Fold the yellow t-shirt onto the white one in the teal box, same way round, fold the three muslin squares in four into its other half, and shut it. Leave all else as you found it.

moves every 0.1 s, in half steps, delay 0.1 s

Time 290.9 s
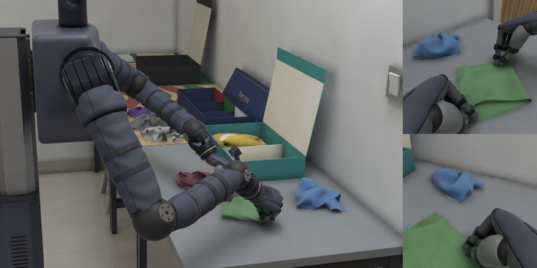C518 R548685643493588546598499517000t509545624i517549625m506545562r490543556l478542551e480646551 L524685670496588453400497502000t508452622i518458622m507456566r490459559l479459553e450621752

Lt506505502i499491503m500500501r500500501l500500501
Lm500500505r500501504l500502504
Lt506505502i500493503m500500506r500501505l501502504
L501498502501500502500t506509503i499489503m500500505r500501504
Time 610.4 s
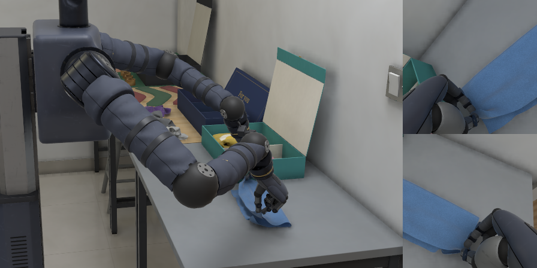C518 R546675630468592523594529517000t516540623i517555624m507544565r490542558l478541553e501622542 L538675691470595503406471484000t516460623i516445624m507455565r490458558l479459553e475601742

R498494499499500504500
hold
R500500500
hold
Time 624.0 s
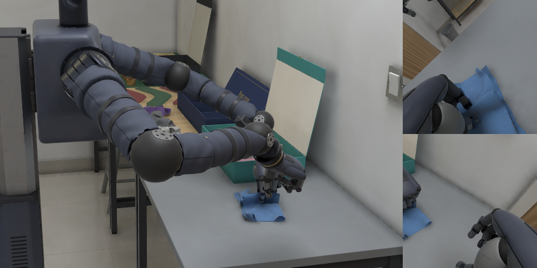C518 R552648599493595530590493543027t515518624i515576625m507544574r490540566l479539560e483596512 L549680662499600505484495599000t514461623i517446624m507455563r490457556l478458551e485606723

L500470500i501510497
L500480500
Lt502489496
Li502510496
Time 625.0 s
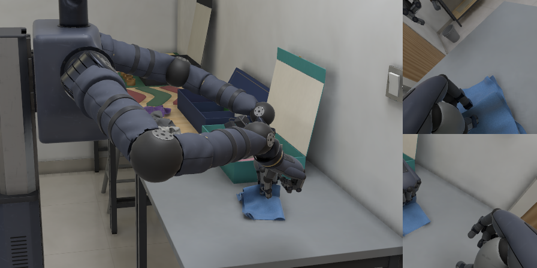C518 R552649599493595531590493543027t515518624i515576625m507544574r490540566l479539560e483596512 L549673662499600505483495598000t514461623i517446624m507455563r490457556l478458551e485602726

L498442501500494500500e502458521
L495442503500494500500
L495448503500494500500
L494456505500490500500
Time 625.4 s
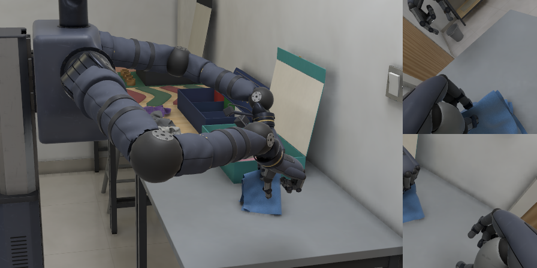C518 R552649599493595531590493543027t515518624i515576625m507544574r490540566l479539560e483596512 L548661663499600505479495598000t514461623i517446624m507455563r490457556l478458551e485594731

L494464506500484500500
L488472511501480502500
L487474517501476502500
L483476522502474501500
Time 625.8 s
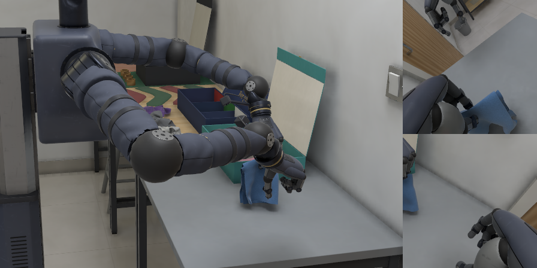C518 R552649599493595531590493543027t515518624i515576625m507544574r490540566l479539560e483596512 L546655665498600506465494594000t514461623i517446624m507455563r490457556l478458551e483589736

L480478525502472501500e479462535
L479480529502472501500
L478482531502474501500
L476486532501474502500
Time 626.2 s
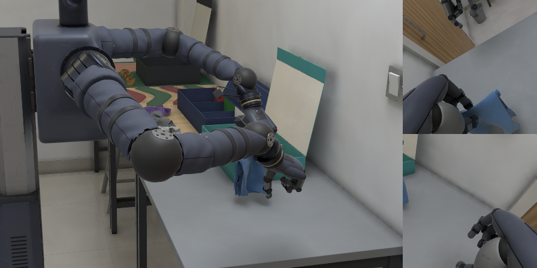C518 R552649599493595531590493543027t515518624i515576625m507544574r490540566l479539560e483596512 L542650671496600506447493585000t514461623i517446624m507455563r490457556l478458551e478582744

L475486534501472502500
L476488532502472501500
L478490531502474501500
L478492531501474502500e477478522
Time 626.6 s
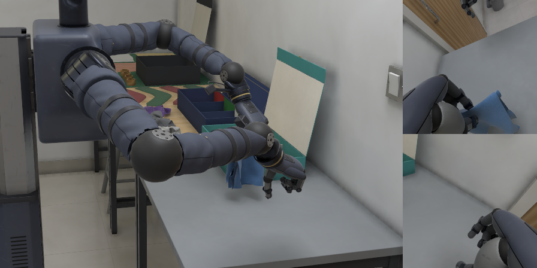C518 R552649599493595531590493543027t515518624i515576625m507544574r490540566l479539560e483596512 L537648678494600506431492572000t514461623i517446624m507455563r490457556l478458551e472577750

L476494530501474502500
L476492530501474502500
L474494532501474502500
L473494534501472502500
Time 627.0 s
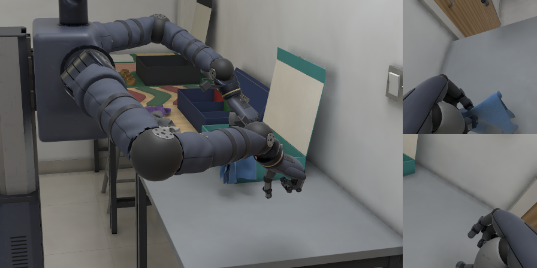C518 R552649599493595531590493543027t515518624i515576625m507544574r490540566l479539560e483595512 L531646685492599506419490558000t514461623i517446624m507455563r490457556l478458551e466574755

L473494534501472502500
L475494534501474502500
L476496537501474502500
L476496537501474502500e472492517
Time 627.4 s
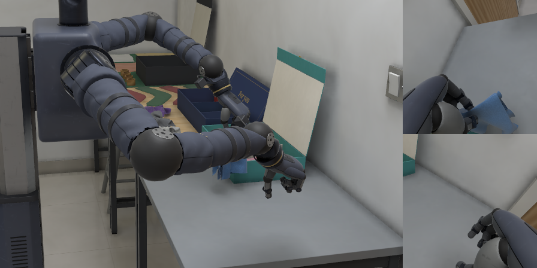C518 R552649599493595531590493543027t515518624i515576625m507544574r490540566l479539560e483595512 L526645692489599504409488540000t514461623i517447624m507455563r490457556l478458551e459573760

L476496537501474502500e469492518
L478498539503472503500e469496518
L480498540501472502500e470498516
L481498542501474502500
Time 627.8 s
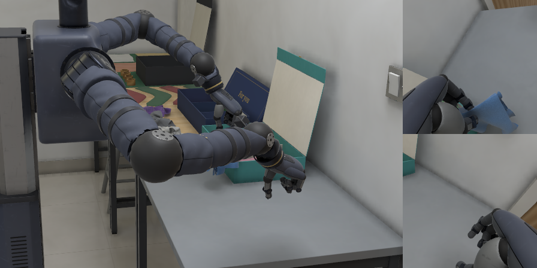C518 R552649599493595530590493543027t515518624i515576625m507544574r490540566l479539560e483596512 L521645700487599503403487521000t514461623i517447624m507455563r490457556l478458551e453572764

L480500544501474502500
L482502545501474502500
L482502545499474502500
L482502547499474504500
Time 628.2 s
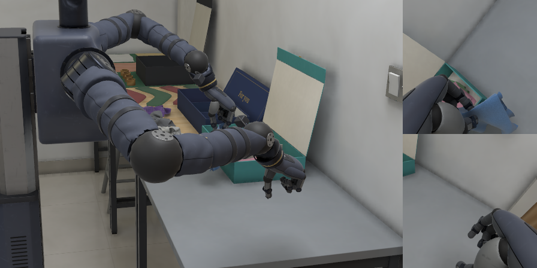C518 R552648599493595530590493543027t515518624i515576625m507544574r490540566l479539560e483596512 L517645710485599500401485502000t514461623i517447624m507455563r490457556l478458551e445573767

L483502549501472504500
L482502551501472502500
L483502549501474502500e470498510
L488502540499480502500
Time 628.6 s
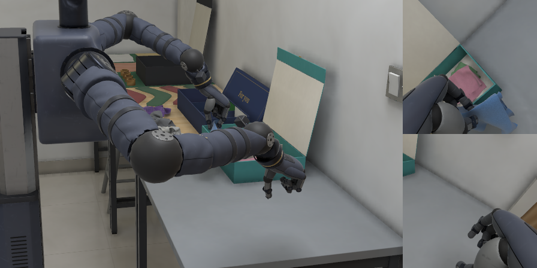C518 R552648599493595531590493543027t515518624i515576625m507544574r490540566l479539560e483596512 L513645720483599497403483482000t513461623i517447624m507455563r490457556l478458551e438574770

L491500529500486500500
L495500515502492501500
L498500506
hold
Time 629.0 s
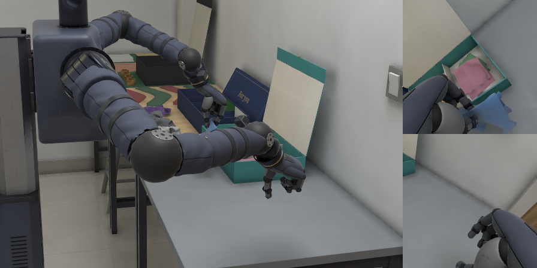C518 R552649599493595530590493543027t515518624i515576625m507544574r490540566l479539560e483596512 L512645724483598496405483475000t513461623i517447624m507455563r490457556l478458551e436574770

hold
hold
hold
hold
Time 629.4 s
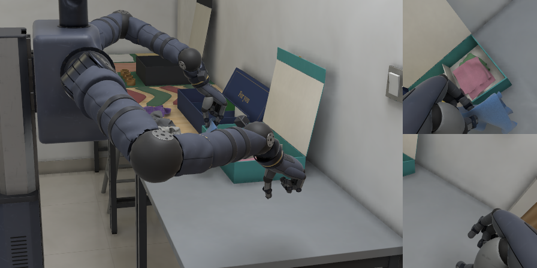C518 R552649599493595530590493543027t515518624i515576625m507544574r490540566l479539560e483596512 L512645724483598496405483475000t513461623i517447624m507455563r490457556l478458551e436574770

hold
hold
hold
hold
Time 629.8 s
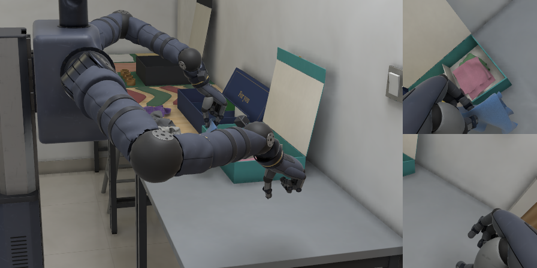C518 R552649599493595530590493543027t515518624i515576625m507544574r490540566l479539560e483596512 L512645724483598496405483475000t513461623i517447624m507455563r490457556l478458551e436574770

hold
hold
hold
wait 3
L507502504
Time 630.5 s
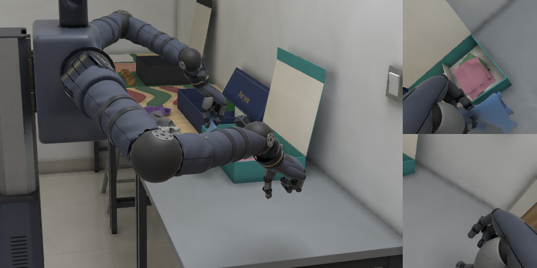C518 R552649599493595530590493543027t515518624i515576625m507544574r490540566l479539560e483596512 L512645724483598496405483475000t513461623i517447624m507455563r490457556l478458551e436574770

L516504509498500501500
L525508514
L530512519499498502500
L533516521499498504500
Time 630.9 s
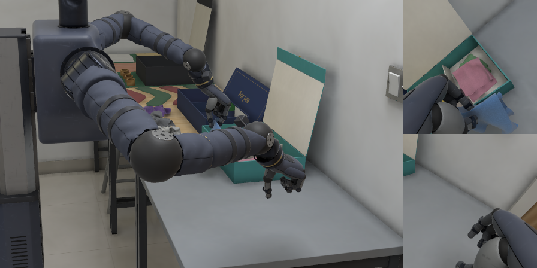C518 R552649599493595530590493543027t515518624i515576625m507544574r490540566l479539560e483596512 L517647727482598495405481475000t513461623i517447624m507455563r490457556l478458551e438574770

L534516519
L533516516499500502500
L533518514499500502500
L534520512499500504500e531502488
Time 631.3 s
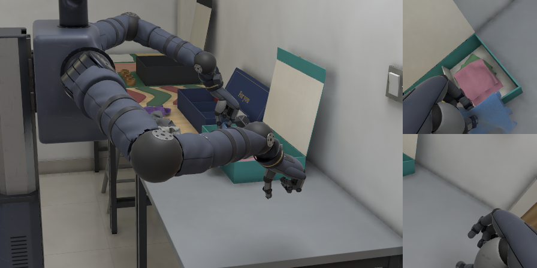C518 R552649599493595530590493543027t515518624i515576625m507544574r490540566l479539560e483596512 L524651731480598494406479475000t513461623i517447624m507455563r490457556l478458551e444576768

L532522512499500504500e531498487
L530524511499500502500e529506488
L531524509499500502500e529514488
L531522509499500504500e532512485
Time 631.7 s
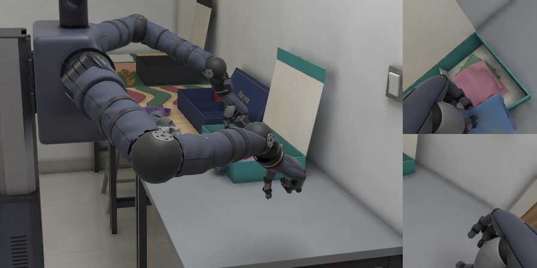C518 R553648599493595531590493543027t515518624i515576625m507544574r490540566l479539560e483595512 L531656733477597493406476475000t513461623i517447624m507455563r490457556l478458551e450577765

L531526509499500504500e532512483
L533526510499500504500e531512482
L533524508
L533522508499500502500
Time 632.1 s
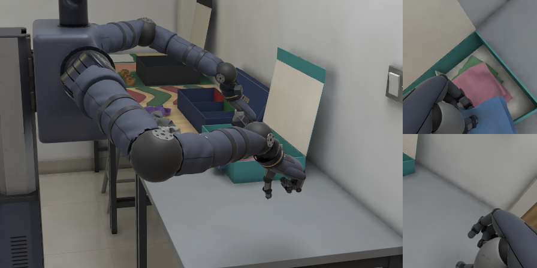C518 R553649599493595530590493543027t515518624i515576625m507544574r490540566l479539560e483596512 L538661735474596492407473476000t513461623i517447624m507455563r490457556l478458551e457579761

L531522509499500504500i501510496
L531524509
L533524508499500502500
L533524508499500504500
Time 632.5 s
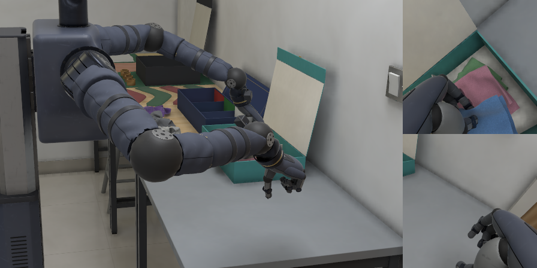C518 R552648599493595530590493543027t515518624i515576625m507544574r490540566l479539560e483596512 L544666737471595491408470476000t513461623i517447624m507455563r490457556l478458551e464583757

L533524510
L531524509501500502500
L531524507
L533522508499500502500
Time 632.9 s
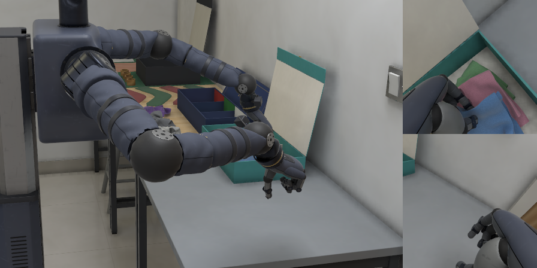C518 R552649599493595530590493543027t515518624i515576625m507544574r490540566l479539560e483596512 L551671738469595491408468476000t513461623i517447624m507455563r490457556l478458551e470588751

L534520510
L534518510
L535514509
L529508507
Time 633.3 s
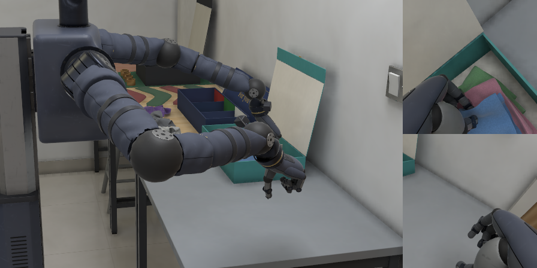C518 R552649599493595530590493543027t515518624i515576625m507544574r490540566l479539560e483596512 L559675741468594491409467476000t513461623i517447624m507455563r490457556l478458551e477594743

L522504504
L511502503
hold
hold
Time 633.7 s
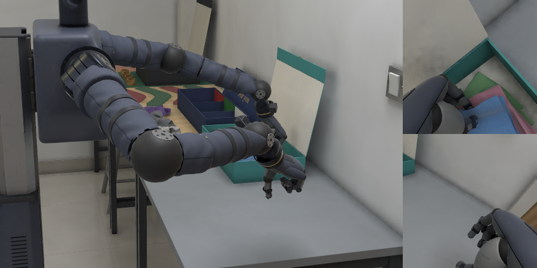C518 R552649599493595530590493543027t515518624i515576625m507544574r490540566l479539560e483596512 L562676741468594491409467476000t513461623i517447624m507455563r490457556l478458551e479595739

L502498501502500494500
L504496501505500491500t503492498i501506498m500500502r500501502l501501501
L504494501505498489500t502506500i499492500m500500504r500504504l501503503e490484518
L504494501504498487500t502516501i499482501m500502508r500502508l501502507
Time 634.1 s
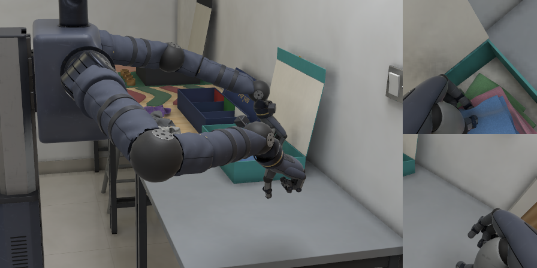C518 R552649599493595530590493543027t515518624i515576625m507544574r490540566l479539560e483596512 L562676741473596493407472475000t514461623i516445624m507455565r490459558l479460553e478594742

L506492502504500487500t501519501i498481501m500501508r500501507
L506492502503500489500t500512501i499488501l500500504
L506492502502500488500i500497500r500500502
L504494501501500490500m500500502l500500501
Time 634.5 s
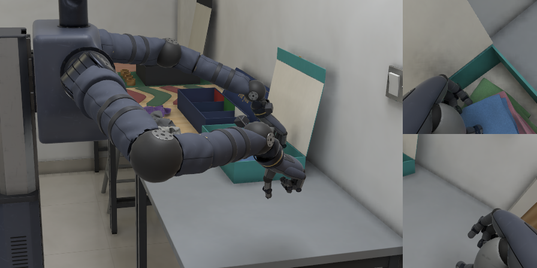C518 R552649599493595531590493543027t515518624i515576625m507544574r490540566l479539560e483596512 L564674742482598495405482474022t515479625i515427625m507456573r490460565l479461559e475592745

L501496502502500494500r500500501
L502498501
hold
hold
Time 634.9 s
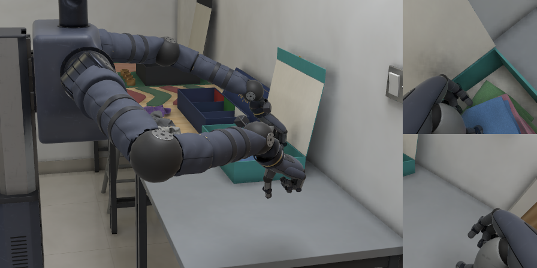C518 R552649599493595530590493543027t515518624i515576625m507544574r490540566l479539560e483596512 L565673742485599496405484474022t515479625i515428625m507457574r490460566l479461559e475591746

L506494502502502494500
L512488502504502487500
L511478503504500480500
L508472502505500476500
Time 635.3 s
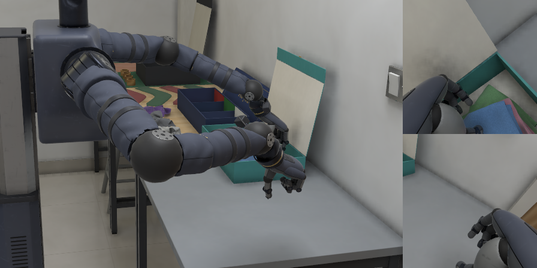C518 R552649599493595530590493543027t515518624i515576625m507544574r490540566l479539560e483596512 L567671742493600498404493475022t515479625i515428625m507457574r490460566l479461559e473590748

L501464502505500476500e475470528
L496460501504500478500
L491458502506500479500
L488462498506500481500
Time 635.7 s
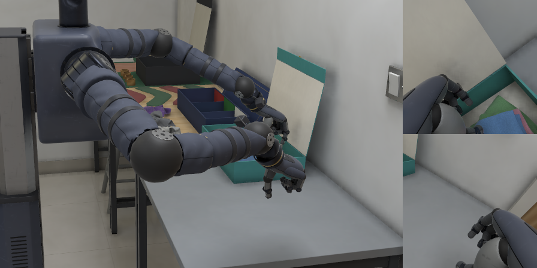C518 R552649599493595531590493543027t515518624i515576625m507544574r490540566l479539560e483596512 L567663743510599503404510475022t515479625i515428625m507457574r490460566l479461559e467585754

L488460498503500482500
L487462500503502484500
L487462502505502485500
L485464502504500487500
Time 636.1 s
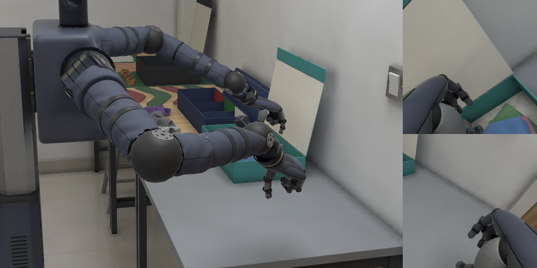C518 R552649599493595531590493543027t515518624i515576625m507544574r490540566l479539560e483596512 L565654743522597506406523476022t515479625i515428625m507457574r490460566l479461559e460584760

L481464501504500487500
L481466501502500486500
L483472501502500488500
L487480500502500492500
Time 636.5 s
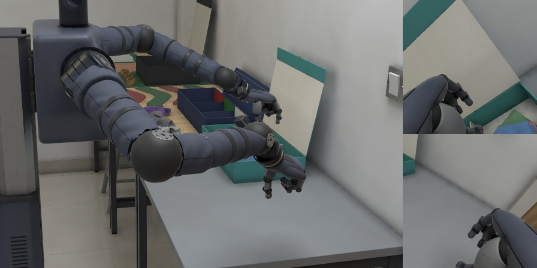C518 R552649599493595531590493543027t515518624i515576625m507544574r490540566l479539560e483596512 L561647743532594508409533476022t515479625i515428625m507457574r490460566l479461559e453584764

L494490500501500496500
hold
hold
hold
hold
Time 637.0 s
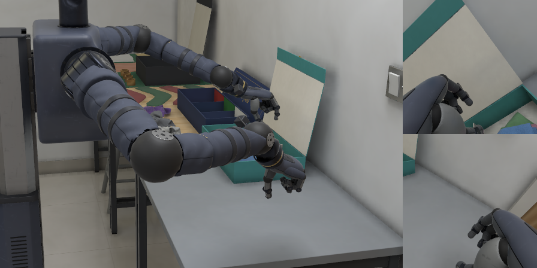C518 R552649599493595530590493543027t515518624i515576625m507544574r490540566l479539560e483596512 L561646743533594508409534476022t515479625i515428625m507457574r490460566l479461559e451584764

L501484502501500498500e504486499
L506466506
L512444510501502496500
L513432512501502496500
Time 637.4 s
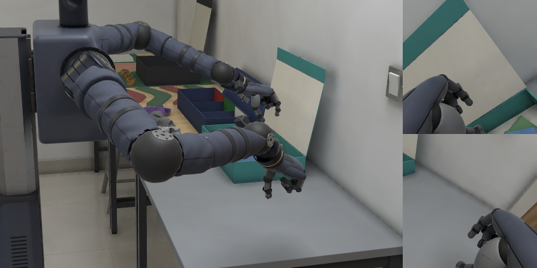C518 R552649599493595530590493543027t515518624i515576625m507544574r490540566l479539560e483596512 L562640745535593509410536477022t515479625i515428625m507457574r490460566l479461559e451581765

L514424515502502494500
L516424515502502494500
L518424518502504494500e498464499
L518424518
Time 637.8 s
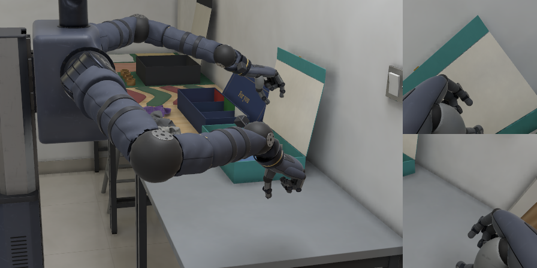C518 R552648599493595530590493543027t515518624i515576625m507544574r490540566l479539560e483596512 L566623748539592509411540479022t515479625i515428625m507457574r490460566l479461559e450574765

L518422518501502496500
L518422518502502494500
L519420520502504494500
L518422522501504496500t500498499i500502500e504466493
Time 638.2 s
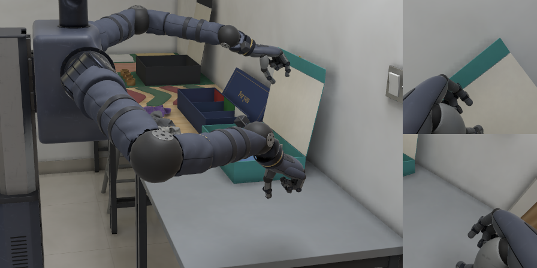C518 R552649599493595530590493543027t515518624i515576625m507544574r490540566l479539560e483596512 L570607752542590509412543482022t515479625i515428625m507457574r490460566l479461559e450567764

L522430523501502496500t500494499i500503500m500500499r500500499e509468490
L528440523499502496500t500498500i500501500m499500500r500500501e514476488
L542452527499504496500t500496500i500503500r500500499e529480480
L551462530501504496500t500502500i499500500r500500501e544488474
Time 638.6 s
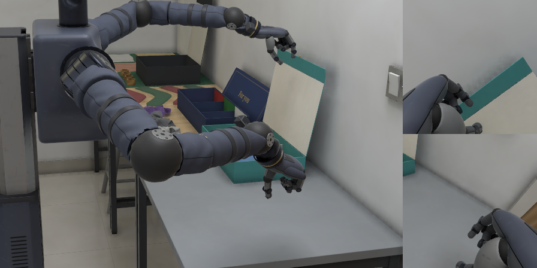C518 R552649599493595530590493543027t515518624i515576625m507544574r490540566l479539560e483596512 L576593757545589508412545484017t515475624i515430625m506457574r490460566l479461559e454562761

L551474526r499500500
L540484519501500498500i500499500r500500501
L522492511501500498500
hold
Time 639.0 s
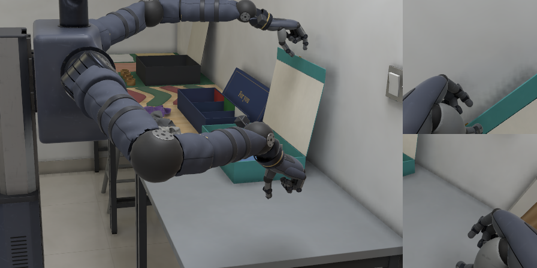C518 R553649599493595530590493543027t515518624i515576625m507544574r490540566l479539560e483596512 L585589761546589508413546485019t515477624i515430625m506457574r490460567l479461559e461562757

hold
Lr500500499
Lt500497500i499503500
L504506501i500503500
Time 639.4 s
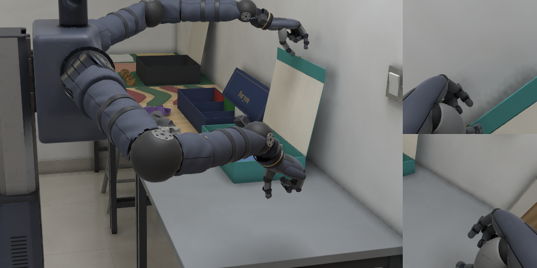C518 R552648599493595530590493543027t515518624i515576625m507544574r490540566l479539560e483596512 L585589762546588508413547485018t515476624i515430625m506457574r490460566l479461559e461562757

L506510502i500502500
L506518502t500497499i500504499
L508522502499500502500t501492498i501509498m500500498r500500498l500500498
L510524503t500499500i500501500m501500500r500500501l501500500
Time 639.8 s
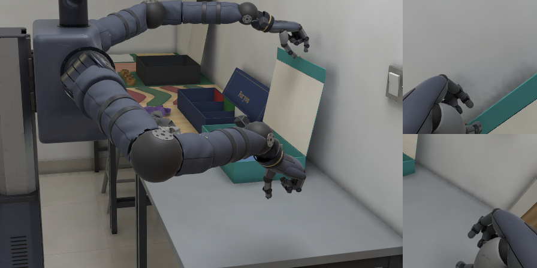C518 R552649599493595530590493543027t515518624i515576625m507544574r490540566l479539560e483596512 L586593762546589508413546485010t515471623i516435624m506457573r490460565l479461559e463563756

L510524501499500502500t500496500i500504499m500500499r500500499l500500499
L510524503499500502500t499504501i499496501m500500501r500500501l500500501
L508524502499500502500l500500501
L506520502t500504501
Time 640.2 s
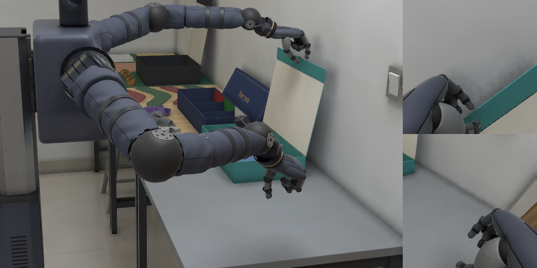C518 R552649599493595530590493543027t515518624i515576625m507544574r490540566l479539560e483596512 L588598763544589508412545485012t515472624i515434625m506457574r490460566l479461559e465566755

L506514502
hold
hold
hold
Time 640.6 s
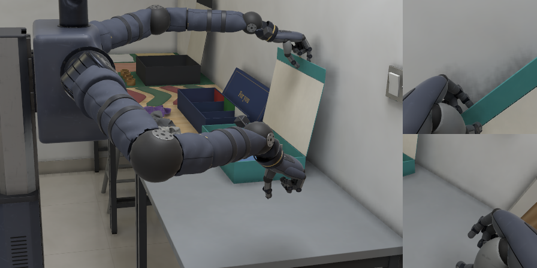C518 R552649599493595530590493543027t515518624i515576625m507544574r490540566l479539560e483596512 L589600763544589508412545485014t515474624i515433625m506457574r490460566l479461559e466567754

Lt500495500i500503500
Lt500494500i500504500
Li500504500
L500500500t500496500i500505500
Lt500496500i500505500
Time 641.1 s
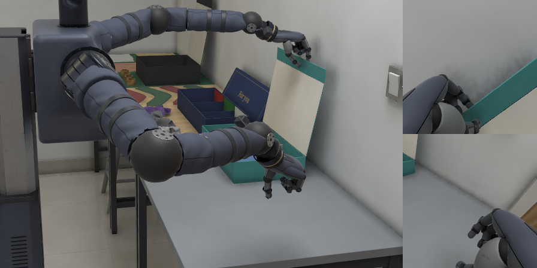C518 R552649599493595530590493543027t515518624i515576625m507544574r490540566l479539560e483596512 L589600763544589508412545485006t515468624i515438625m506457574r490460566l479461559e466567754

Lt500496500i501505500
Lt500496500i501505500
Lt500495500i501505500
Lt500495500i501505500
